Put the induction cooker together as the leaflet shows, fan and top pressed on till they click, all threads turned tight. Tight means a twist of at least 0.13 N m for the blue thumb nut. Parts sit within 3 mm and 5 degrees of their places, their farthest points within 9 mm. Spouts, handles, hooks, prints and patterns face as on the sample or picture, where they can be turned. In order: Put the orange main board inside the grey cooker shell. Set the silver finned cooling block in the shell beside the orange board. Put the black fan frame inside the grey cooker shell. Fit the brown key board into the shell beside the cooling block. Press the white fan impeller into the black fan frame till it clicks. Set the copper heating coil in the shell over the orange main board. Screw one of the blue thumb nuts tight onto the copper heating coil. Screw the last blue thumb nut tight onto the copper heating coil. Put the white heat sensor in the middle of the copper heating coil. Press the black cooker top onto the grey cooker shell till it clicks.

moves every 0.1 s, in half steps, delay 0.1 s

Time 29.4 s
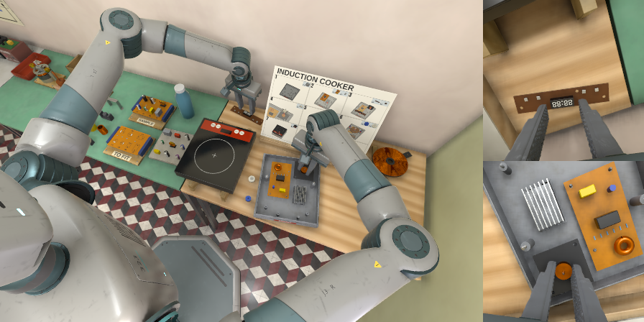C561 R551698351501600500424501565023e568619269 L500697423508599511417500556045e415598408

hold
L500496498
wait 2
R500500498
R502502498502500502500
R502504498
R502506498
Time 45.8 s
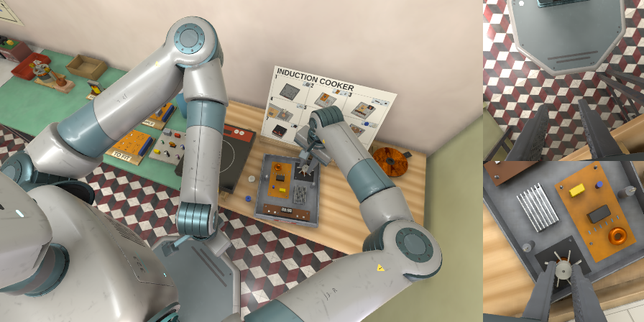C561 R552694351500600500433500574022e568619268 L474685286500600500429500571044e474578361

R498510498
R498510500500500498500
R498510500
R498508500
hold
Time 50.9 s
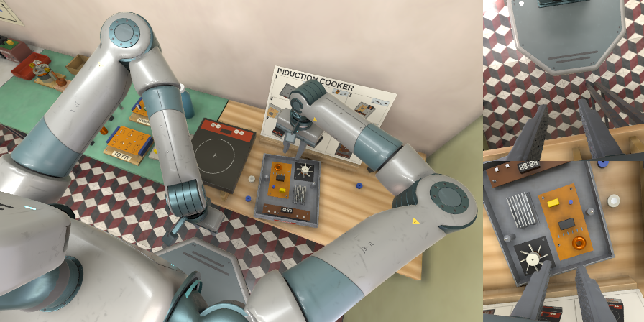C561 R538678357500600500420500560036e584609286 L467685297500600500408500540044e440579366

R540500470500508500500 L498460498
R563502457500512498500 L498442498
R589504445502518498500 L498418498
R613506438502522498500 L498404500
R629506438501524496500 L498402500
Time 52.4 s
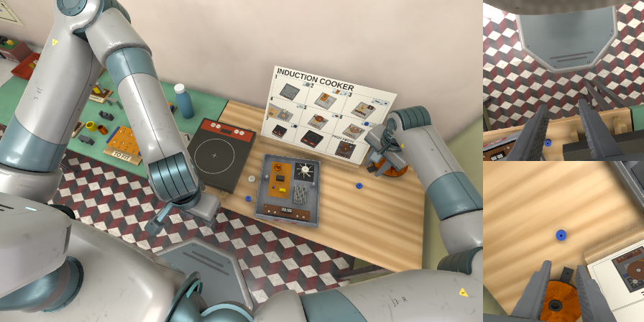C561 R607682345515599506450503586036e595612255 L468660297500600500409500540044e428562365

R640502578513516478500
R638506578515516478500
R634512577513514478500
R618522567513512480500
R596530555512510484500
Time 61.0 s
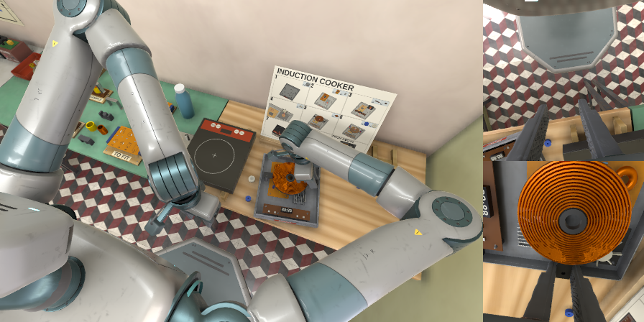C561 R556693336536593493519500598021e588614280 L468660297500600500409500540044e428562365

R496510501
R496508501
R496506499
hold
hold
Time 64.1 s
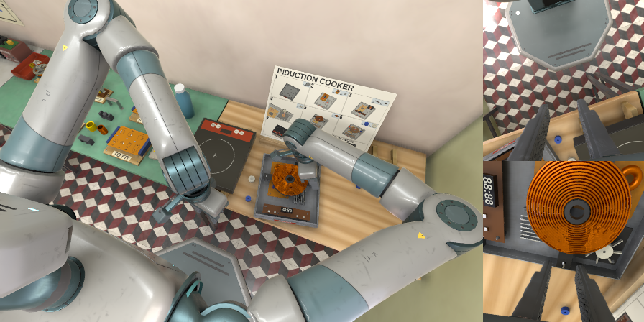C561 R558691337535594493511504599035e589613277 L473663302499600500419500558041e429569368

R541470506487446520500 L582550582502590498500
R541470506487444520500 L582560582502592498500
R541470506489442520500 L582570580502590498497
R543472504490442517500 L575590575502582500500e522588513
R541472506490440517500 L565602564502572498500e525588507
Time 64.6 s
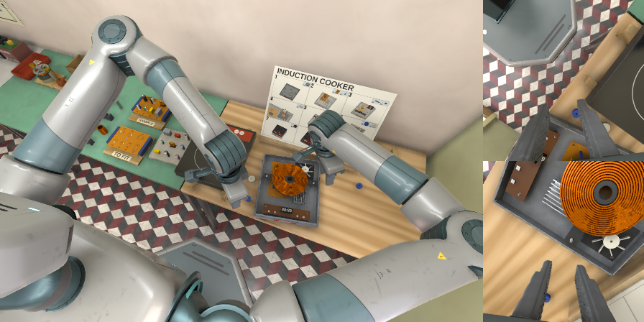C561 R567685338524597495475511596035e592610268 L489674317499600499465501594038e431586374

R543474504492440517500 L547606548502554498500e521582505
R541472506492440517500 L530600530502536498500e517574504
R543472506494440517500 L516578516502520498500
R541472506496440517500 L507556507
R541474504498442516500 L502530502
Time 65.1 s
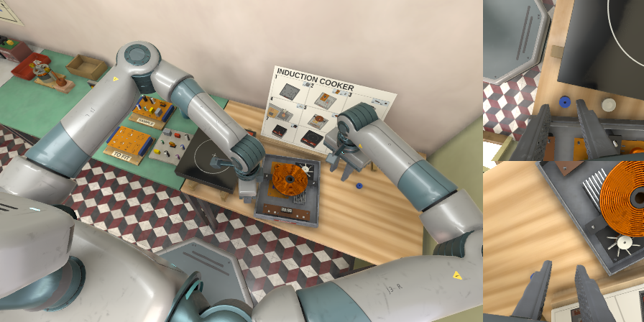C561 R575680339513599497438511577035e594608261 L499693326499600499500501600038e435601375

R541474504498444516500 L500514500
R537476505500448516500
R531480504502454512500
R523484503501466510500
R514488502501476506500
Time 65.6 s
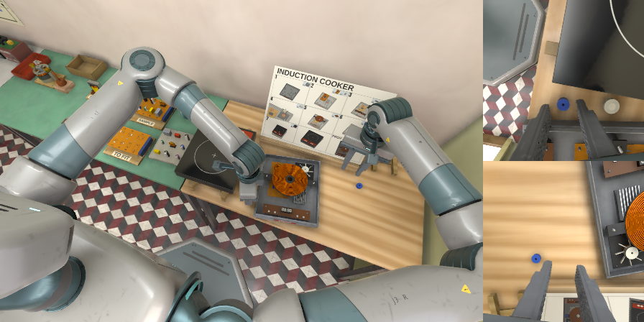C561 R583676340502600499413502549035e595608256 L500697326500600500502500600038e435604375

hold
hold
hold
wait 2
L498502500
L498508500
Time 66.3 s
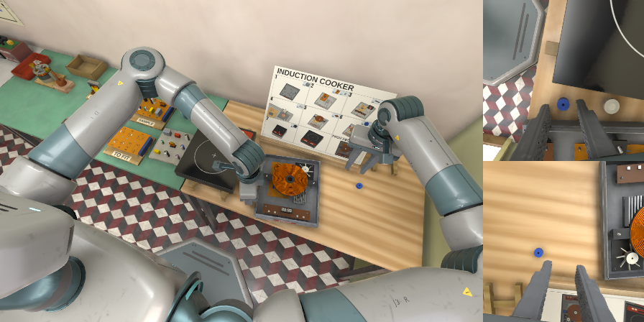C561 R585675340500600500408500540035e595608256 L500697326500600500502500600038e435604375

L498518500
L498524500
L498524498
L498518498
L498510500
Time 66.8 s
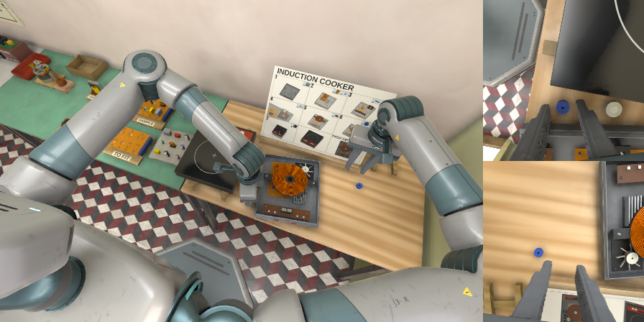C561 R585675340500600500408500540035e595608256 L500701327500600500502500600038e436607375

L498504500
hold
L498500498500500500471
hold
hold
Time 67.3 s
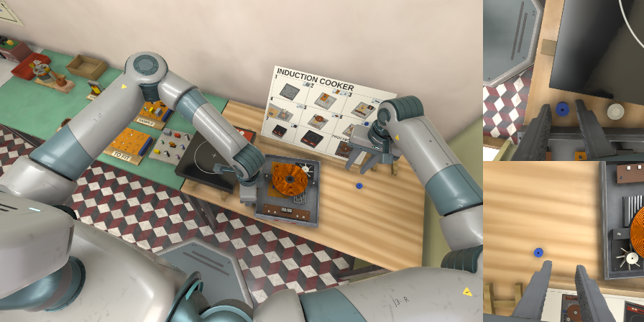C561 R585675340500600500408500540035e595608256 L500702327500600500502500600021e436608375

hold
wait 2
R502504498500504500500e500498500 L498490498
R508514497500508500503 L498480500
R519530493500516500500 L500458502
R529548490500526500500 L505440507500494500500
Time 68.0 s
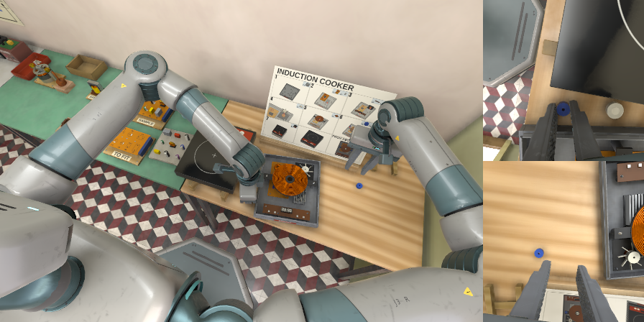C561 R586676340500600500409500542038e595608256 L500701327500600500502500600019e436607375

R543568488500536500500 L521426523500480500500
R551582487500544500500 L538426543500462500500
R551584487500544498500 L559440563500446500500
R547576488502540498500 L571458575500434500500e520482485
R535556491502530498500e500522500 L569476575502434500500
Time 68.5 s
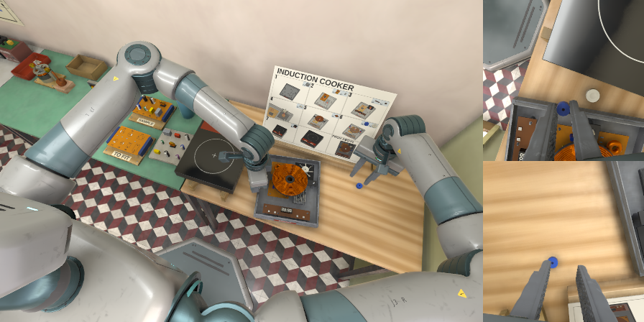C561 R595690338499600499422500563038e596613254 L506688333499600500482500598019e435600375

R523538493502520498500e500510502 L562490566502442500500
R512520496e499506506 L540502545502460498500
R504508497 L522512525
R500500498500502500500 L508512511
hold
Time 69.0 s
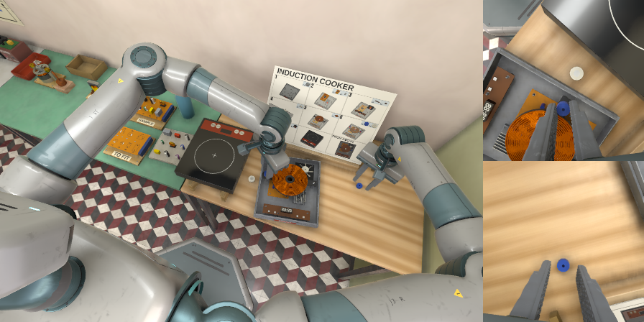C561 R599697337500600500430500572038e596616253 L516688344499600500452500588019e439599373

hold
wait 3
L496500499
L496502501
L496506501
L496508501
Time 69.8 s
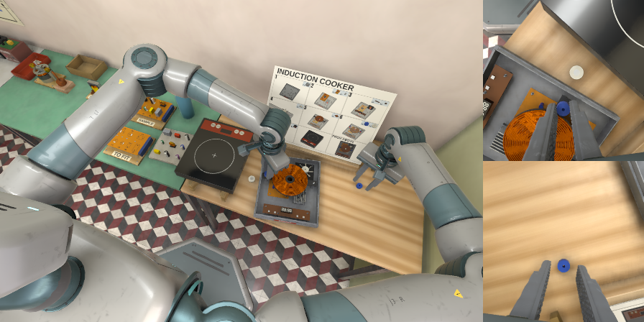C561 R599697337500600500430500572038e596616253 L516689344500600500452500588019e439600373

L498510500
L498510498
L498510498
L498508498
L498508498
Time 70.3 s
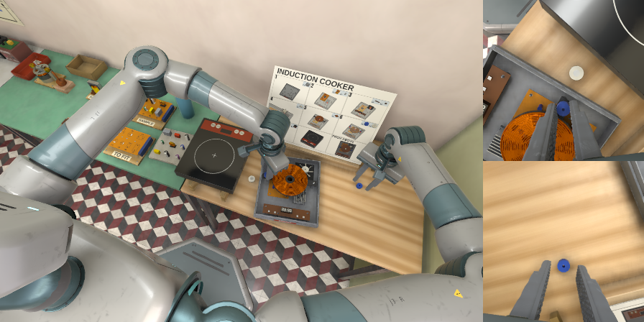C561 R599697337500600500430500572038e596616253 L516691344500600500452500588019e439602373

L498508500
hold
L498498500
hold
hold
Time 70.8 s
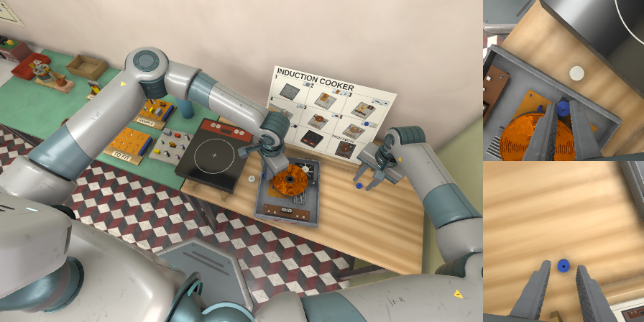C561 R599697337500600500430500572038e596616253 L516692344500600500452500588019e439602373

hold
hold
hold
L498498500500540500500
L498498500500582500500
L498498500500616500500e498516502
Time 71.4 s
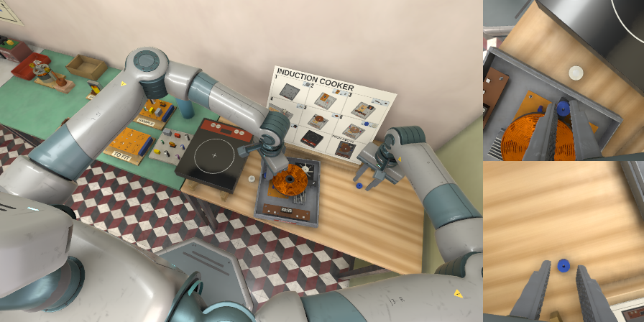C561 R599697337500600500430500572038e596616253 L516692344500600500460500591019e439603373

L498498500500630498500
L498498500500634498500e498514502
L498498500500636498500
L498498502500638500500e502512500
L498498502500638500500
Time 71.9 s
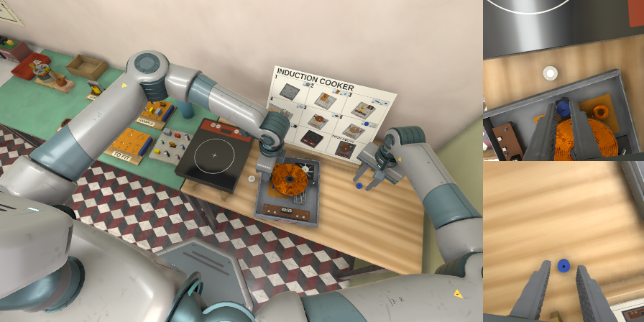C561 R599697337500600500430500572038e596616253 L516692344500600500544500590019e439605373

L498498502500638500500e502512500
L498498502500636500500
L498498502500636500500e500508500
L500500502500636500500
L500500502500638500500
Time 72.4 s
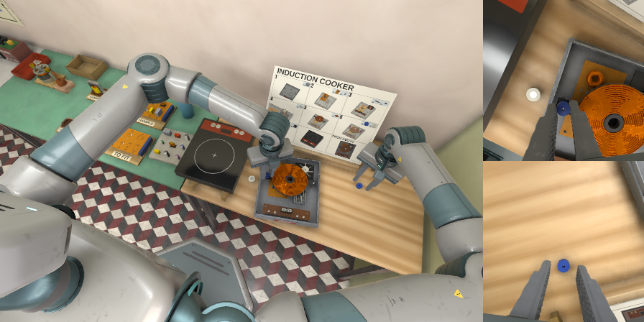C561 R599697337500600500430500572038e596616253 L516692344500600500598500519019e438607374

L500500502500638500500e500512500
L500500502500638500500
L500500502500636500500e506508497
L502500502500636498500
L502500502500632498500
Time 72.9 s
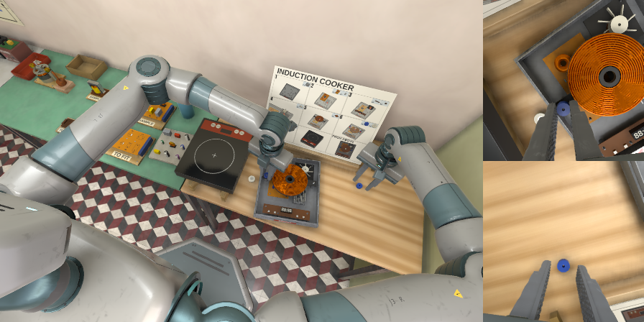C561 R599697337500600500430500572038e596616253 L516692344499600500574501433019e438609374

L502500502500610498500e500508500
L502500502500584498500
L502500502500562498500
L502500500500552498500
L502500500500546498500
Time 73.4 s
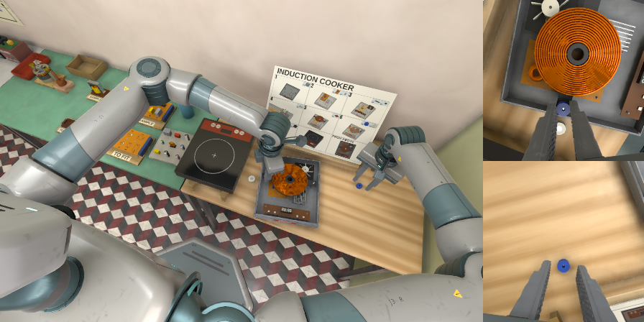C561 R599697337500600500430500572038e596616253 L516692344499600500518500402019e438610374

L502500500500544498500
L502500500500532498500
hold
hold
hold
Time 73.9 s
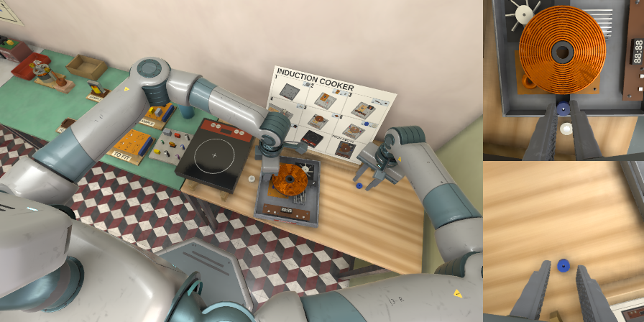C561 R599697337500600500430500572038e596616253 L516692344499600500495500400019e438610374

hold
L498498500500500500500
hold
hold
hold
L498498498500500500500
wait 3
L498498498500500500510
L500498500500498498509
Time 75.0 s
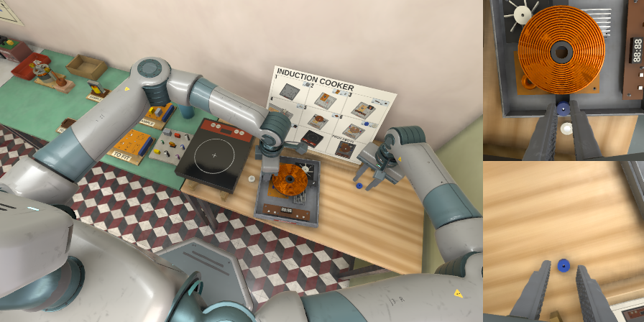C561 R599697337500600500430500572038e596616253 L516692344498600500494500400019e438610374

L502500500499490496500
L502500500499454496500
L500500500500414498500
L498498500500380500500e506500497
L498498500502362500500
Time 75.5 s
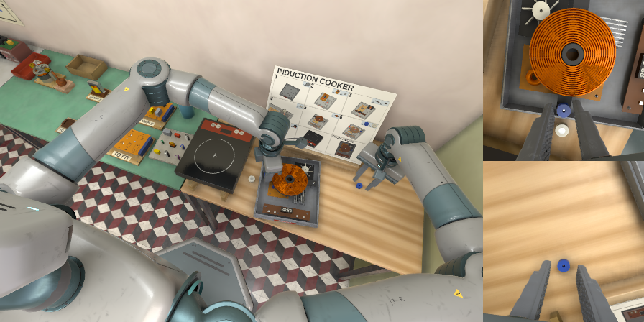C561 R599697337500600500430500572038e596616253 L516692344500600500520500402028e438611374

L498498498502356500500
L498498498502356500500e504496497
L498498498500356500500
L498498500500354500500e502490498
L498498498500354500500
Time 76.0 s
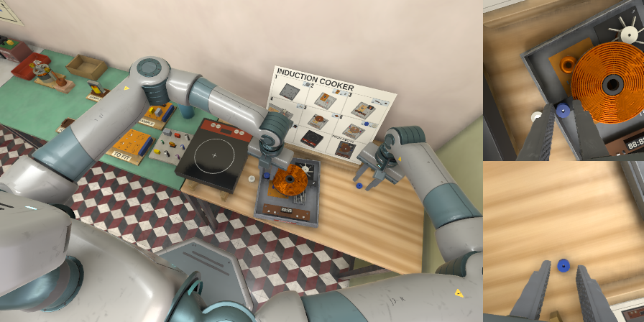C561 R599697337500600500430500572038e596615253 L517692344500600500592500460028e438610374

L498498498500354500500
L498496498500354500500
L498496500500354500500e506498497
L498498500500354500500
L498498500502354500500e504494497
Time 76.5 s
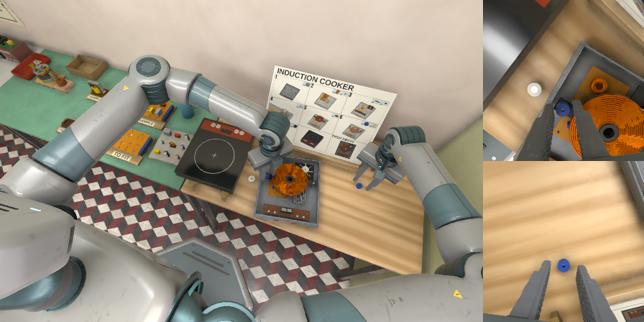C561 R599697337500600500430500572038e596616253 L516692344500600500584500555028e438609374

L498498498502356500500
L498498498500356500500e504492497
L498498498500354500500
L498498498500354500500
L498498498500354500500e507490495
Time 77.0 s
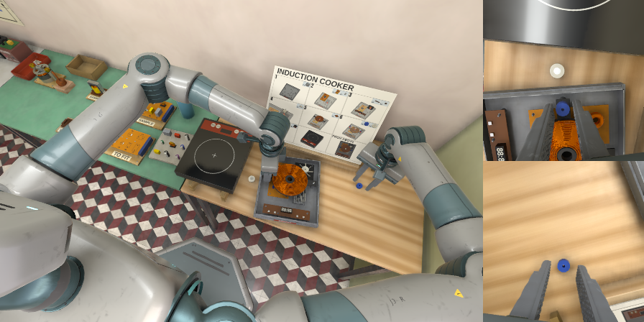C561 R599697337500600500430500572038e596615253 L516692344500600500501500600028e438607374

L498498498500354500500
L498498500500354500500
L498498500500354500500
L498498500500354500500e502492498
L498498498500356500500
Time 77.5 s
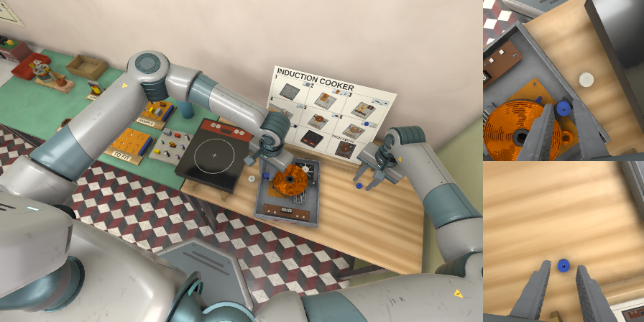C561 R599697337500600500430500572038e596616253 L517692344500600500417500556028e439605373

L498498498502356500500
L498498498502356500500e503486495
L498498498502354500500
L498498498500362498500
L498498498500398498500
